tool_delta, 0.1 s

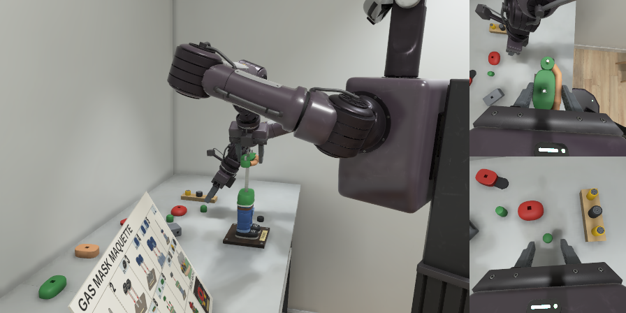R -78 475 1381, -49 86 10, 20 0 98, 52. L 57 272 1171, 10 89 44, 98 0 -21, 55. Base. Camera 536, 1 22 97, 100 -3 0

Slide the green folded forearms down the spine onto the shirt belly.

R500500500 L482500533500500500490 B500500500
